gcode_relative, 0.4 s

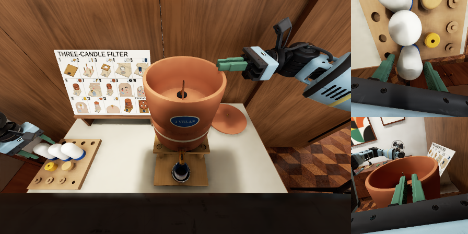R 511 -136 387, -2 100 -5, 100 2 0, 12. L 389 577 75, 1 -1 -100, -92 39 -1, 62. Base. Head 0 51. Camera 175 0 557, 63 0 -78, 0 -100 0

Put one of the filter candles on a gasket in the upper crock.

T1 G91 G1 X-0.4 Y0.1 Z0.0
T2 G91 G1 X-0.4 Y0.1 Z-1.1 A0.0 B0.0 C0.0 S35.6
